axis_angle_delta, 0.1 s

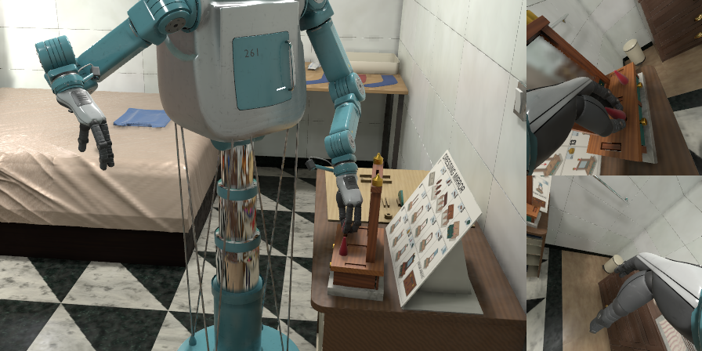R 189 -540 395, -1 1 -100, 100 -1 -1, 96, tips 15 -12 123, 21 106 124, 4 106 125. L 389 58 108, 0 -2 -100, -92 38 -1, 14, tips 14 -31 124, 25 -60 125, 7 -60 125. Base. Camera 1310 -1065 832, -69 62 -38, 66 75 1

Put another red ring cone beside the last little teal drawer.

right position: 0.0 0.0 0.0; thumb: 0.0 0.0 0.0; index: 0.0 0.0 0.0
left position: -0.1 0.1 -0.4; gripper: 0.0; thumb: 0.1 -1.3 -0.4; index: -0.2 0.8 -0.3; middle: 0.0 0.6 -0.3
base: 0.0 0.0 0.0
